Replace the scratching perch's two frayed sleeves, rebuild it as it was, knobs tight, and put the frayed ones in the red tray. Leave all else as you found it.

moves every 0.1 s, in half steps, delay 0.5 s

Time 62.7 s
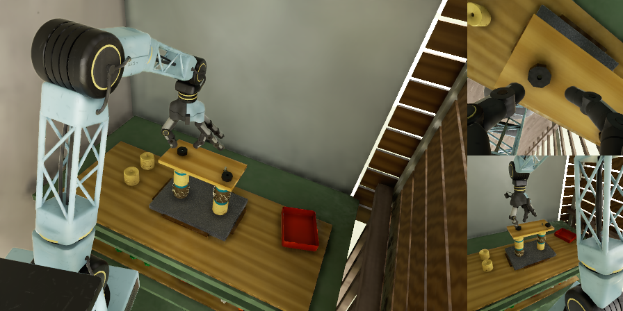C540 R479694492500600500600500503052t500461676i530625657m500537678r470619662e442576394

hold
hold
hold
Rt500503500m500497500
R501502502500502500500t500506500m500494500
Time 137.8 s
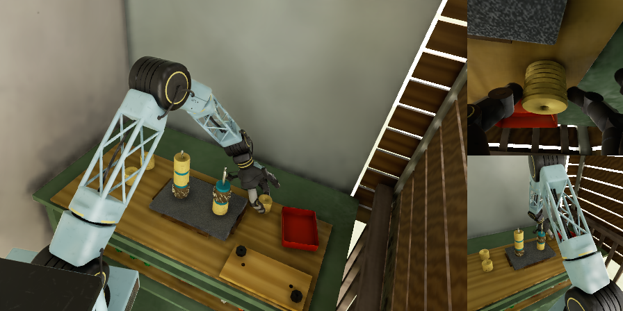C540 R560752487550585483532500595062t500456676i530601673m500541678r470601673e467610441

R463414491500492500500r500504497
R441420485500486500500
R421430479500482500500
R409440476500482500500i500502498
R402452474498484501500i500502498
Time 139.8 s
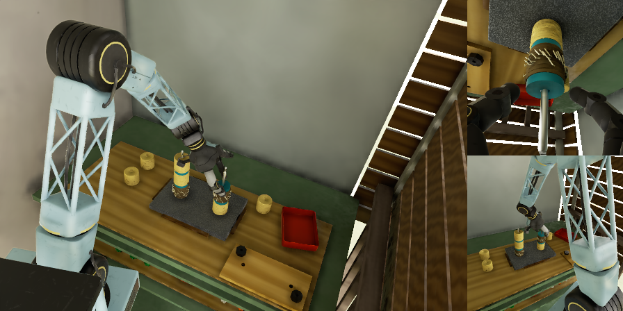C540 R516723476553585498505500600065t500454676i530622659m500543678r470625657e441581407

Rt500510500m500490500
Rt500512500m500489500
Rt500501500m500499500
Rt500504499i500502498m500494499r500498501
Rt500505499i500498502m500491498r500495504
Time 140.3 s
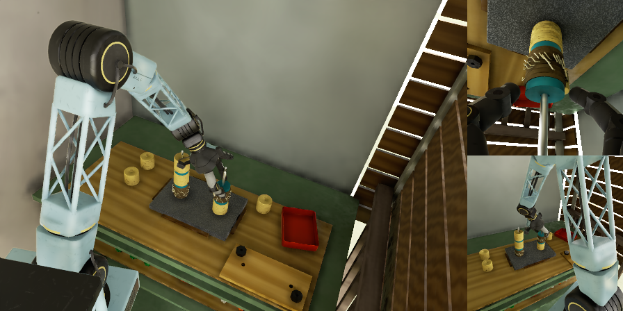C540 R516724476553585498505500600060t500457676i530622660m500540678r470625657e441581407

Rt500507499i500495504m500490498r500493506
R500492500t500507499i500493505m500490498r500492506
R500480500t500508498i500493505m500489497r500492506
R500458500t500508498i500492506m500488497r500492506
R500436500i500492505r500492505
R500416500i500492505r500492505
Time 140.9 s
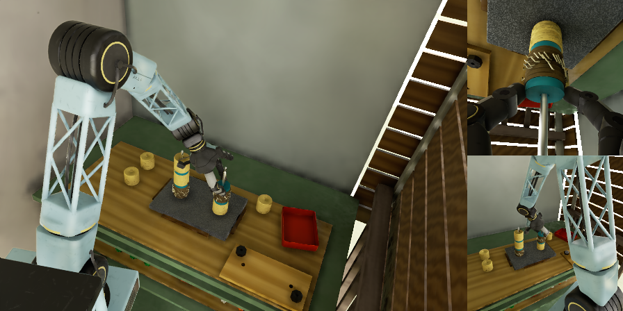C540 R516724476553585498505500600044t500464676i530619662m500532678r470620661e441581407

R500406500i500496502r500492505
R498412501i500495503r500492505
R496432501i500495503r500492504
R482450509
R459462516499498498500
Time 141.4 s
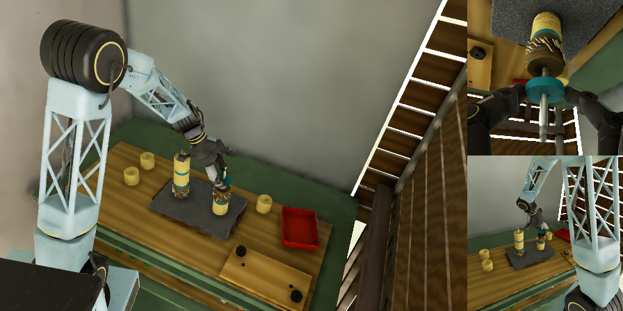C540 R516711476553585498505500600043t500465675i530606671m500532678r470607670e440578398

R431470525499494498500i500498501r500496501
R410476533500488500500
R396482539500486500500
R391490538500484500500
R389498539500482500500
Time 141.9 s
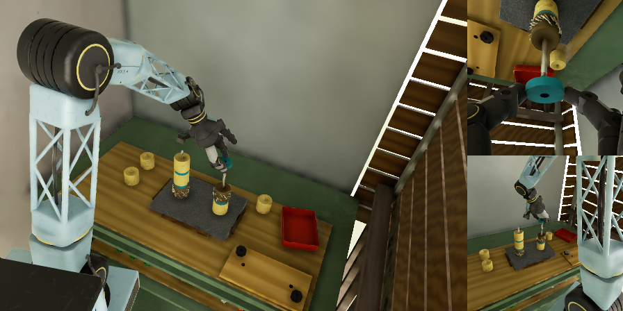C540 R512695477553585498504500600043t500465675i530601674m500532678r470598675e436575388

R390502541498480501500
R390508541498480501500
R390514541500480500500
R392520539501480502500
R393526538501480502500
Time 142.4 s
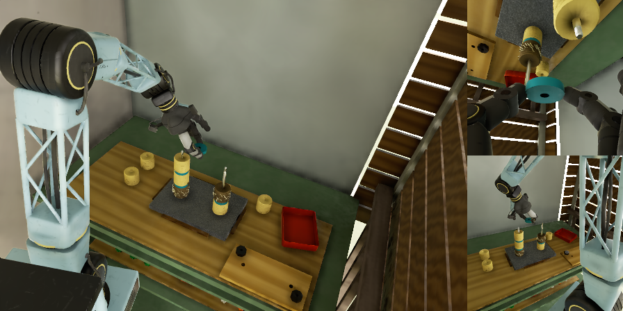C540 R487691487553584505491499600043t500465675i530600675m500532678r470594676e431574385

R395534537500482503500
R398542537500482500500
R404554535500480500500
R410564533500480500500
R419576529501480502500
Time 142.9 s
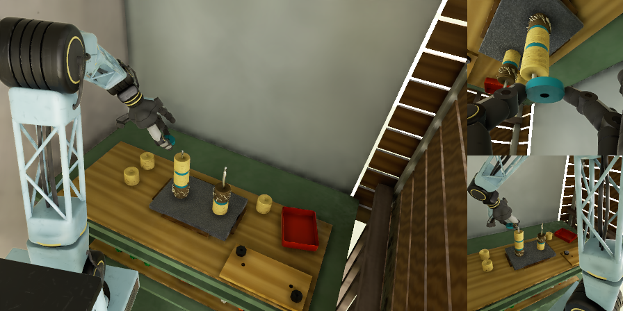C540 R459695497552585514474500597043t500465675i530599675m500532678r470594676e427575389

R431588525501480502500e484524562
R448596517501484502500
R466596511501488502500
R479582506501492502500
R491560502
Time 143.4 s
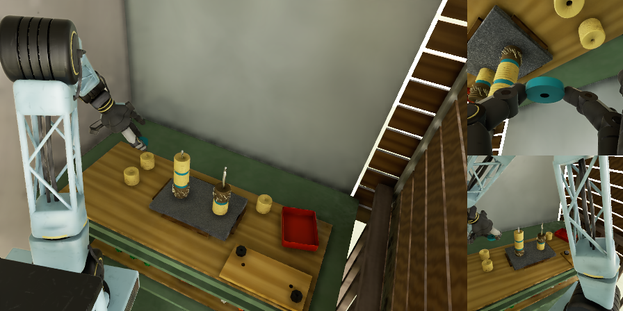C540 R434709506549584522459500591043t500465675i530599675m500532678r470594676e421579402

R500536500500498500500
hold
hold
hold
R500500500
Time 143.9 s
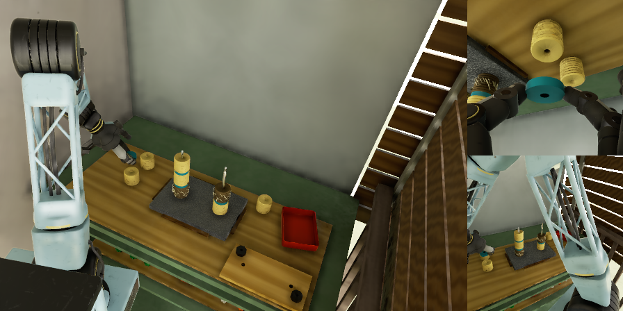C540 R425731509546584527450500587043t500465675i530599675m500532678r470594676e417586417

R500502500
R501512502
R502526503
R504542505
R502548503
R501546502
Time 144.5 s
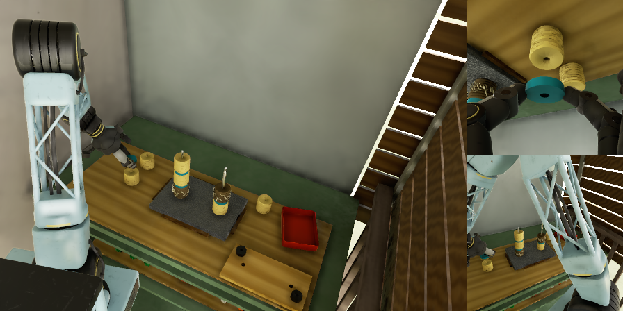C540 R425733509546584527450500586043t500465675i530599675m500532678r470594676e416586419

R500536500
R500520500
hold
hold
hold
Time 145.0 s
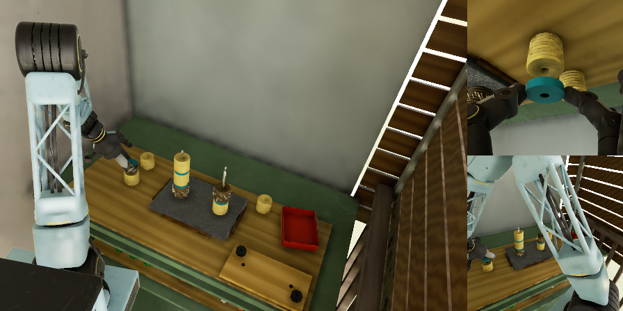C540 R426741510546585527450500587043t500465675i530599675m500532678r470594676e414591426

R500500500
R500502500
R500506497
R500508497t500504499m500494499
Rt500499500m500499500
Rm500501500
Rt500499500
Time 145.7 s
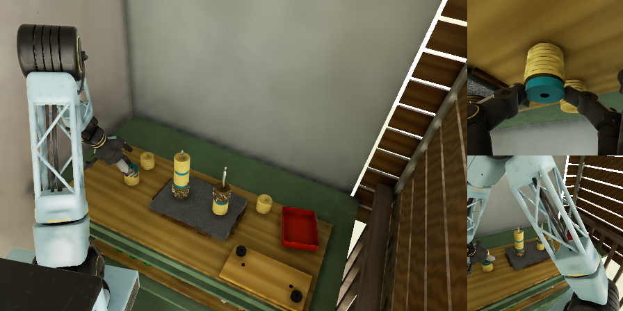C540 R426745510546585527450500586043t500465675i530599675m500532678r470594676e413592427

Rt500499500m500501500
Rt500498500i500502499m500502500r500502499
Rt500494500i500505497m500506500r500506498
Rt500490500i500514491m500510500r500517491
Rt500489500i500518488m500508500r500520489
Rt500490500i500515489m500504500r500519488
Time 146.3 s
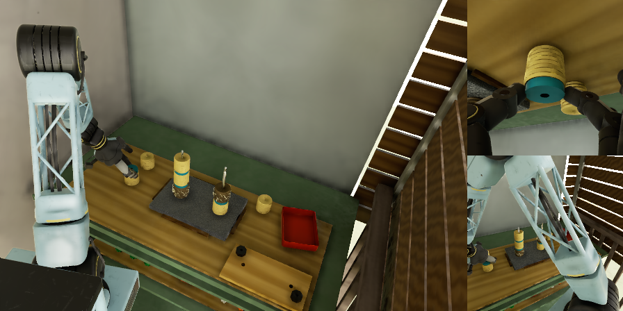C540 R426746510546585527450500586046t500464675i530599675m500533678r470594676e413592428

Ri500512491r500514490
Rt500495501i500507494r500509493
R501492502i500505496m500504500r500505495
R500478500t500500501r500503497
R504454499t500501500i500503497r500502498
R509428496500502500500t500502500i500502498r500503497
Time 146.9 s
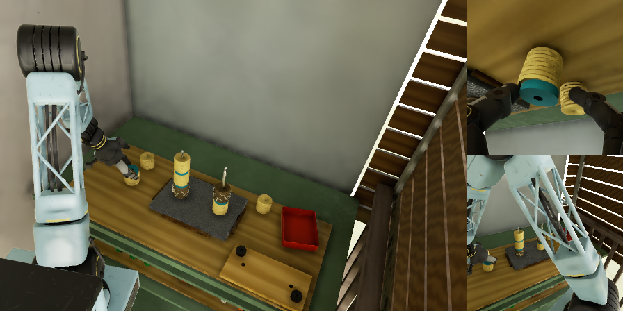C540 R426746510546585527450500586065t500453675i530618663m500542678r470617664e413593428

R524410492498506501500
R541404484498510501500i500503497r500505496
R560408480500514500500r500503497
R572416473500518500500r500504496
R581426468500518500500
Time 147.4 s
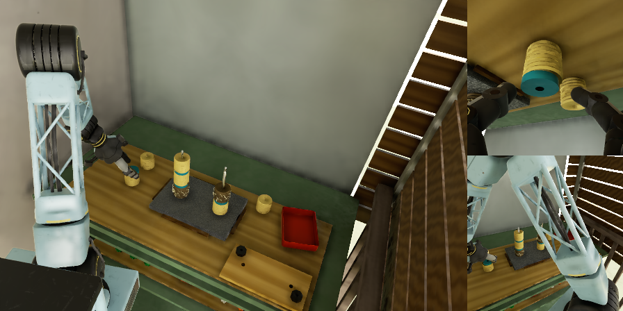C540 R427740510546584527450500586072t500450676i530623658m500545678r470621660e415589422

R589434468500518500500
R595442466499518498500
R597450466499520498500
R601458464499520498500
R604464461500518500500
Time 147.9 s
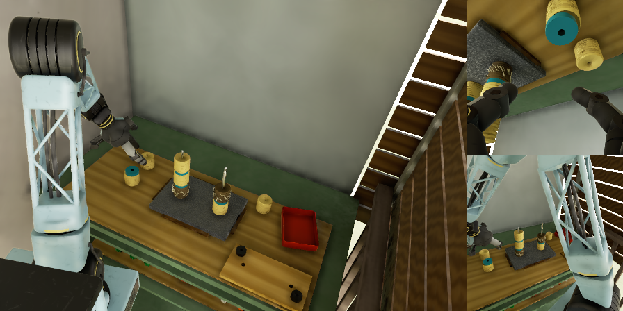C540 R440717505548585522459500591071t500451676i530623659m500546678r470624658e423579404

R605472460500518500500
R605480460500518500500
R607488462499518498500
R608496461499518498500
R608508461499518498500
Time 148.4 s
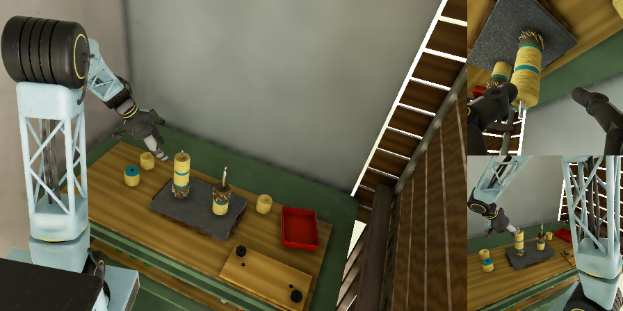C540 R464704495551585514475500597071t500451676i530623659m500546678r470625657e429575392

R605522460500518500500
R598538463500518500500
R587552466500516497500
R569568475500512497500
R545578483500508497500
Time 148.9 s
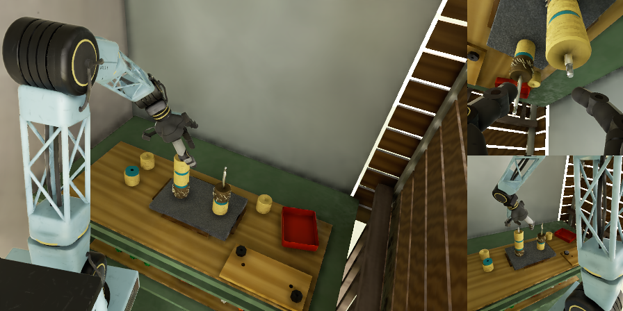C540 R492700485552585505490500599071t500451676i530623659m500546678r470625656e434575390

R526578491500504500500e526522553
R509568496
R502554499
R497544500
R497530500
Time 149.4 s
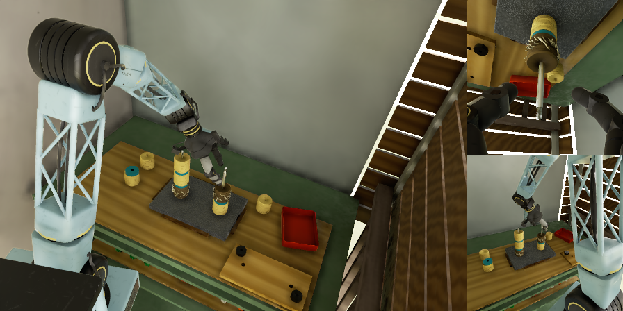C540 R514713477553585498504500600071t500451676i530623659m500546678r470625656e440579401

R500514500
hold
hold
Rt500502500i500502498m500499501
Rt500505500m500495501
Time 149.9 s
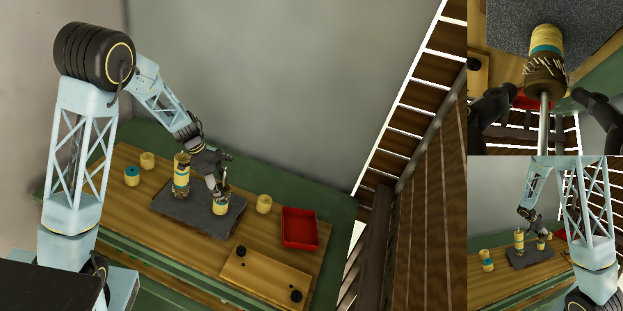C540 R516728476553585497505500600071t500451676i530623659m500546678r470625657e443583410

Rt500509500m500491500
Rt500511500m500489500
Rt500512500m500489500
Rt500504500m500498500
Rt500505499i500501499m500491498r500497503
Rt500509497i500498502m500482495r500493506
